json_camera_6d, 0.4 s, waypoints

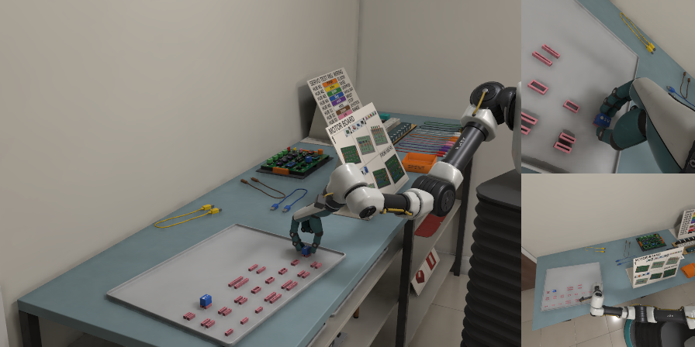R 119 188 1629, 1 95 31, -81 -18 55, 22, tips 15 28 124, 24 65 126, 7 66 126, -10 40 66, -22 39 60. Base. Camera 722, 0 -95 -31
{"arm": {"position": [0.119, 0.188, 1.629], "rotation": [-0.583, 0.257, -0.771, -0.813, -0.178, 0.555], "gripper": 0.022, "thumb": [0.015, 0.028, 0.124], "index": [0.024, 0.065, 0.126], "middle": [0.007, 0.066, 0.126], "ring": [-0.010, 0.040, 0.066], "little": [-0.022, 0.039, 0.060]}, "base": [0.000, 0.000, 0.000]}

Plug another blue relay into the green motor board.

{"arm": {"position": [0.119, 0.190, 1.629], "rotation": [-0.583, 0.257, -0.771, -0.813, -0.178, 0.555], "gripper": 0.011, "thumb": [0.015, 0.033, 0.124], "index": [0.024, 0.059, 0.126], "middle": [0.007, 0.060, 0.126], "ring": [-0.010, 0.040, 0.065], "little": [-0.022, 0.039, 0.060]}, "base": [0.000, 0.000, 0.000]}
